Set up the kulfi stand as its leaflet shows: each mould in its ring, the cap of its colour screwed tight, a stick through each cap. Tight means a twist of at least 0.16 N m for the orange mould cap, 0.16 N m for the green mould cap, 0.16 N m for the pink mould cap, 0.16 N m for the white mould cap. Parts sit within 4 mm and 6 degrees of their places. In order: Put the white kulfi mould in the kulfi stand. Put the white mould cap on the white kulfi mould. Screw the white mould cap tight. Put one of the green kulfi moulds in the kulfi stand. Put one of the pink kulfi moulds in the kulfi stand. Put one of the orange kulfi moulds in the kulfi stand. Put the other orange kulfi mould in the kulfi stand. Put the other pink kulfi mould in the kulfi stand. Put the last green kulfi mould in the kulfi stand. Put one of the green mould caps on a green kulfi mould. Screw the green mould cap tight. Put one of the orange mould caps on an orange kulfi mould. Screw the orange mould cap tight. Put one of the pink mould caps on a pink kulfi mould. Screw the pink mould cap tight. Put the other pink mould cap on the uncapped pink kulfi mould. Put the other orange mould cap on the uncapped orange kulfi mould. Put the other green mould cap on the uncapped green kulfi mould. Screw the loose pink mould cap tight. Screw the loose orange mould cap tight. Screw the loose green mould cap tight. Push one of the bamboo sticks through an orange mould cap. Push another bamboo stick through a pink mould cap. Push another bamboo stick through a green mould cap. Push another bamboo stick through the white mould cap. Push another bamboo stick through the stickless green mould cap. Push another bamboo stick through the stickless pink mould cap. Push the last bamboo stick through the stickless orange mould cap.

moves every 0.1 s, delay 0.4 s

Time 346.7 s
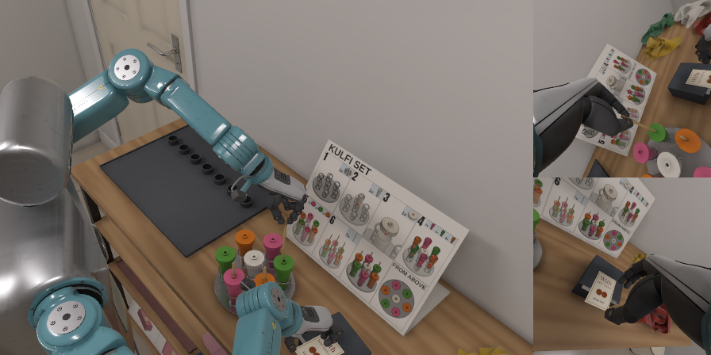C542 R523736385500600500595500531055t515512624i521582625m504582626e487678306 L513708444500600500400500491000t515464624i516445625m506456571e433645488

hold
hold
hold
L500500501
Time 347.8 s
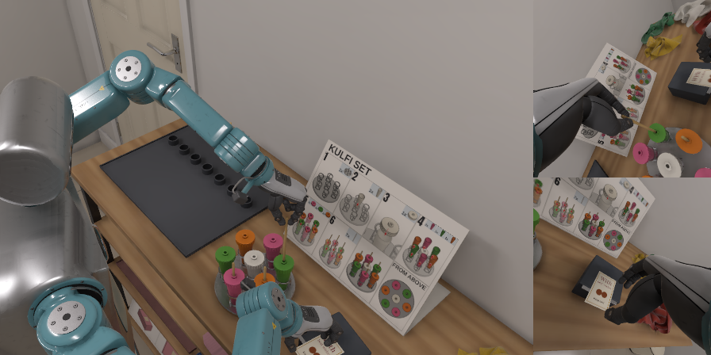C542 R524736385500600500595500531055t515512624i521582625m504582626e487678306 L514710445500600500400500491000t515464624i516445625m506456571e434646488

L500508500
L500513500
L500521499
L499529499
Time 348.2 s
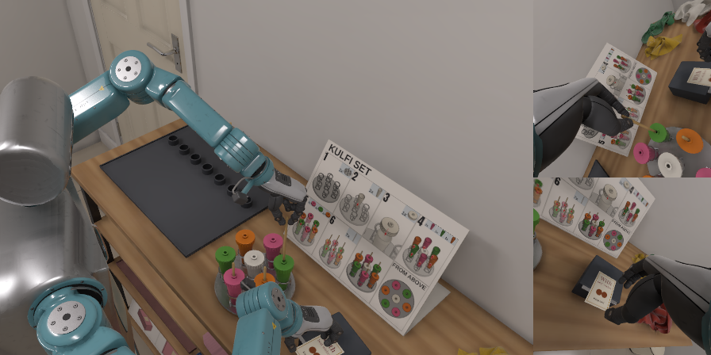C542 R523736385500600500595500531055t515512624i521582625m504582626e487678306 L514710445500600500400500491000t515464624i516445625m506456571e434646488

L499533500
L499533500
L499532499e507522503
L499529499
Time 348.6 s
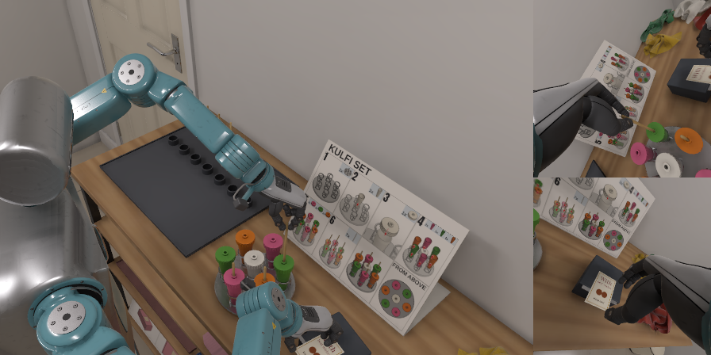C542 R523736385500600500595500531055t515512624i521582625m504582626e487678306 L514715444500600500400500491000t515464624i516445625m506456571e435648488

L500521500
L500512500
hold
L500502500
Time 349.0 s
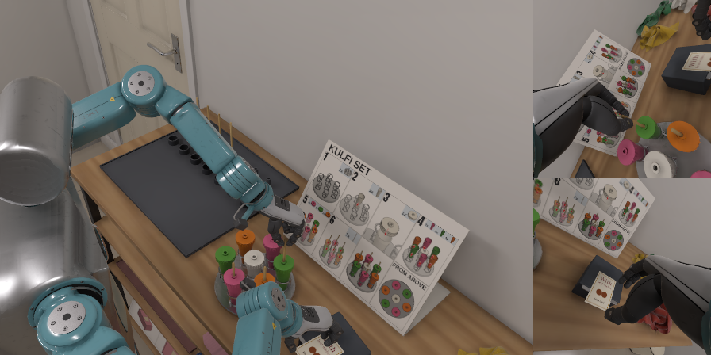C542 R523736385500600500595500531055t515512624i521582625m504582626e487678306 L514729444500600500400500491000t515464624i516445625m506456571e438656488

L500500500
hold
hold
hold
